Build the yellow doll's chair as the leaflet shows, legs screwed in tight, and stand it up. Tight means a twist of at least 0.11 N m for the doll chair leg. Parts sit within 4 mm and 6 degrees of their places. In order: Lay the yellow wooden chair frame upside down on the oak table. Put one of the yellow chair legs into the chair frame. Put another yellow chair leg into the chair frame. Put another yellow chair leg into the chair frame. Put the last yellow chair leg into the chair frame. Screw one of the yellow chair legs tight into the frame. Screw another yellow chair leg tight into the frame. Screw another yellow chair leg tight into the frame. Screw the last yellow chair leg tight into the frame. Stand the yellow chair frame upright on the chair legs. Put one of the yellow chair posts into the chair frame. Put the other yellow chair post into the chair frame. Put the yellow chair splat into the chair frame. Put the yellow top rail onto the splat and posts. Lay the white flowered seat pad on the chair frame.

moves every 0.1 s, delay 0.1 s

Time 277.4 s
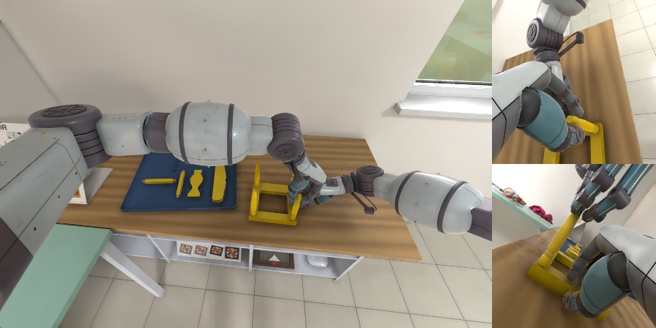C546 R551659358443582504418443504018t521538653i530577654m506578654e648579272 L542630342484598492409482463016t521460653i534424655m509423654e413564334 E506546

L502499500502452500500t500495500i500505500m500505500
L503499498502451500500t500495500i500501500
Rm500491498 L501501499502448501500t500495500i500498500m500505500e530519502
L501500500502444501500t500495500m499500500
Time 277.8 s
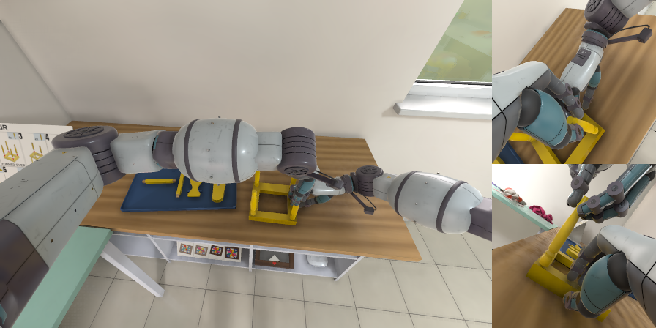C546 R551659358443582504418443504018t521538653i530577654m506578654e648579273 L542630342493598483456482412009t521456654i534426655m509427655e417575332 E506546

L501500500501441501500t501496498i499504499m499502499e544523499
L501501500501441501500t502490496i499508498m499504498
L502500501502460502500t502486494i498510497m500507497e535514498
Rm501491497 L501501500501485502500t502485495i499507498e516498504
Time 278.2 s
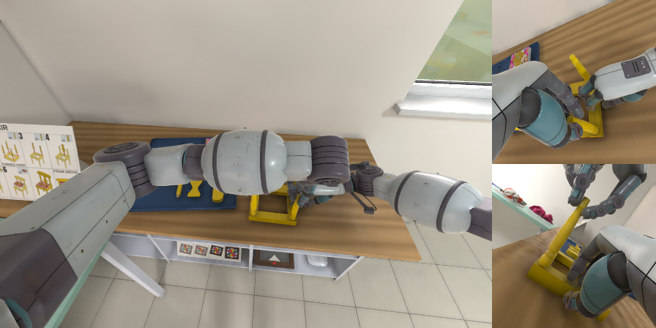C546 R551659359443582504418443503018t521538653i530577654m506578654e648579273 L542630342508598483534481408004t521453653i534428654m508429654e432586332 E506546

L501501502501517502500m500506497
L501501502500543501500e470473507
L500501502500556501500
L500500501499559500500m500504498e458473502
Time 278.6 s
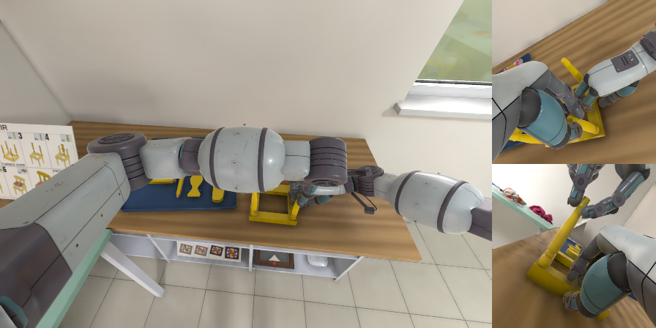C546 R551659359443582504418443504018t521538653i530577654m506577654e648579272 L543630342500599483502483401002t521452652i534428654m509431653e431581334 E506546

L500501502499556500500
Rm500492498 L500501504499552499500e468481498
L499501504498549499500e475482498
L499502503498547499500e482484499
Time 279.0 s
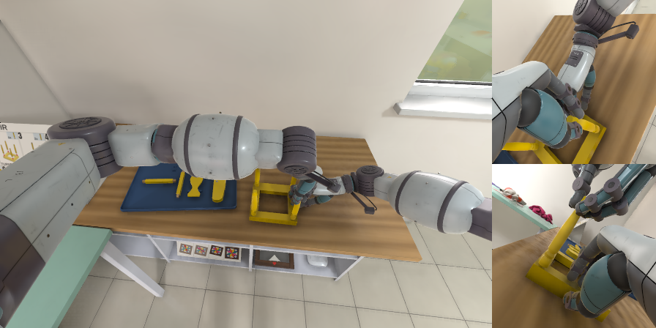C546 R551659358443582504418443504018t521538653i530577654m506577654e648579272 L542630342487598488432482429002t521452652i534428654m509431653e417571334 E506546

L500502501499545499500t502486495i498509497m500503499
Rm501492498 L499502500499544499500e496479504
L499503500498543500500e504466508
L499503500498541500500e509473508
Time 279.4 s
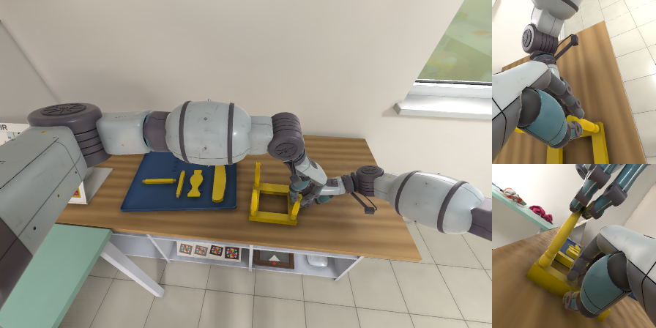C546 R551659358443582504418443504018t521538653i530577654m506577654e648579272 L542630342483599498403483485002t521451652i534428654m509431653e413563335 E506546

L500502500498541500500
Rm500492498 L500502500499543500500
L501501500499544501500
L501501500499547501500e530504506
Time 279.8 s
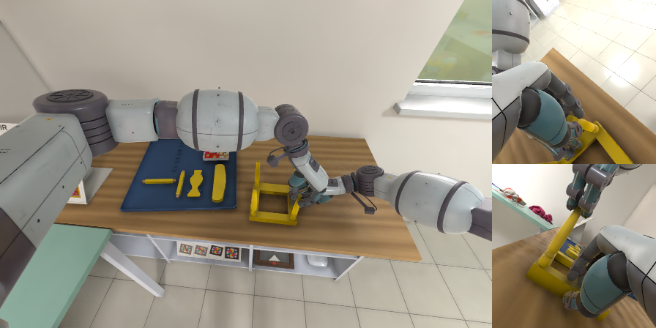C546 R551659358443582504418443504018t521538653i530577654m506577654e648579272 L542630343485599508411483543002t521451652i534428654m509431653e418557337 E506546

L501501500499550501500
L500501500499554502500
Rm500492498 L500501500499557502500e543496506
L499500500500560502500
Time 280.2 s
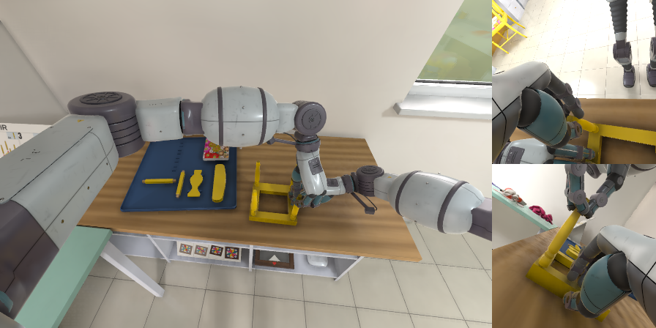C546 R551659358443582504418443504018t521538653i530577654m506577655e648578272 L542630343495599516463483591002t521452652i534428654m509432653e430559339 E506546

L499500500500561502500e542488504
L499500500500561502500
L499500501500561502500e533483503
L498500502501561502500
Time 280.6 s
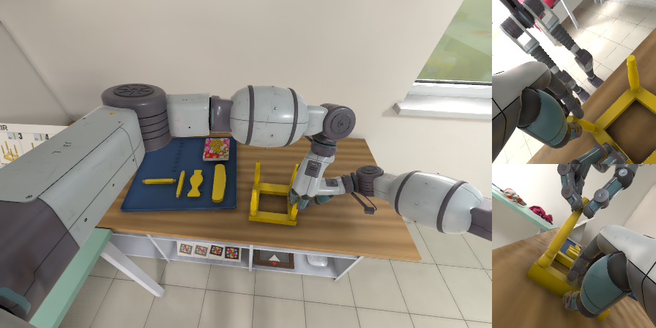C546 R551659358443582504418443503018t521538653i530577654m506577655e648579272 L543630343510598514547483587002t521452652i534428654m509432653e446556341 E506546

L498500503501561502500e520479502
L498500503501552502500t501492497i499505498m500501499
L499500503501528501500t500499500i500501500m500501500
Rm500492497 Lt500501500i500499500m500499500
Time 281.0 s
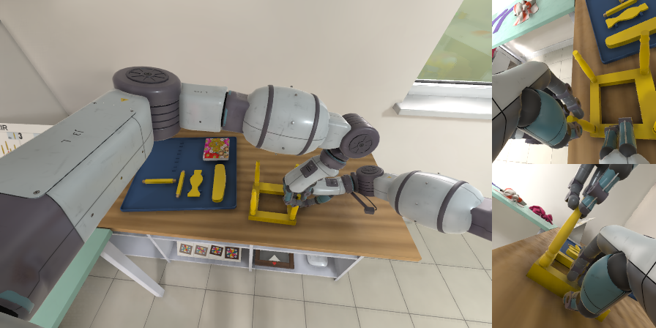C546 R551659359443582504418443503018t521538653i530577654m506578655e648579273 L543630343517598504595483527002t521452652i534428654m509432653e454549342 E506546

hold
Lt500500499i500499500m500498500
Lt500501500i500499500
Lt500503500i500496500m500495500
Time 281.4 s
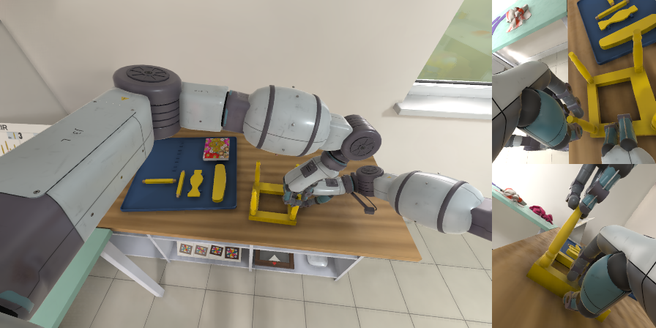C546 R551659358443582504418443503018t521538653i530577654m505577654e648579272 L543630343517598504595482525005t520454652i534426655m508431653e455548342 E506546

Lt500503500m501495500
Lm501495501
L500501502501482500500i499500500m501497501
Rm501492498 L500501501501459500500i500501500e494512499
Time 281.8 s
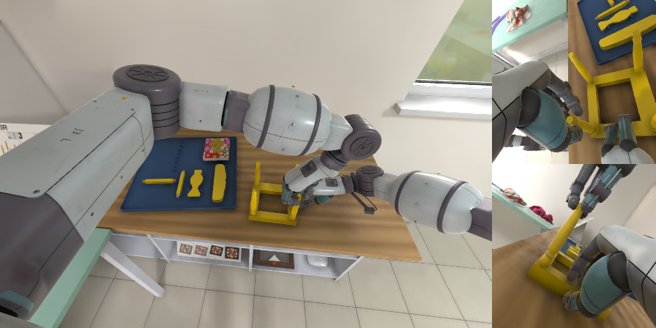C546 R551659358443582504418443503018t521538653i530577654m505577654e648579272 L543630343517598505595482527012t520457652i534423655m509426653e455548342 E506546

L500502501500444500500
L500501501500439499500i500501500m500501500e480517499
L501502500500438499500
L501501500500438499500m499502500e467513498
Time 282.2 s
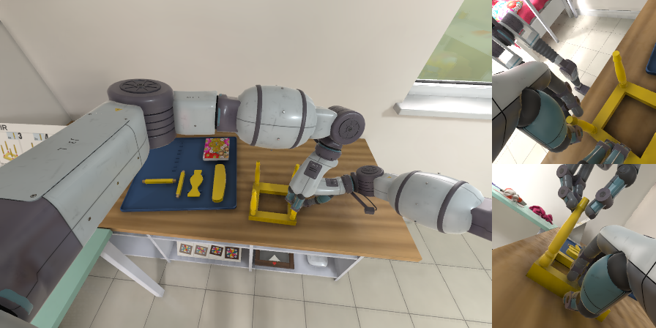C546 R551659358443582504418443503018t521538653i530577654m506578655e648578272 L542630343508598516547482586012t520457652i534424655m509425654e450554342 E506546

L501501501499438499500m499502499
L501500502500438498500t501502500m500499500e457507495
L500502501500440498500t501502501
L500500501500444498500t501502501m500498501e458500494
